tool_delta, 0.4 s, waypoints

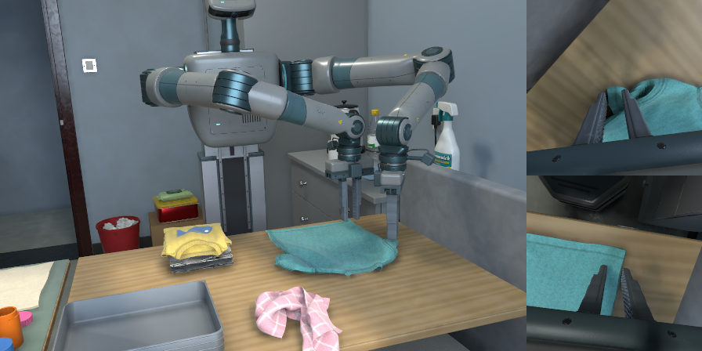R 226 443 1339, 0 100 0, 96 0 28, 25. L 306 440 1178, 0 100 0, -34 0 -94, 27. Base. Camera 478, -1 23 97, 100 5 0

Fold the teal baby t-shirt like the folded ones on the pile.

R502501518 L501499521 B500500500
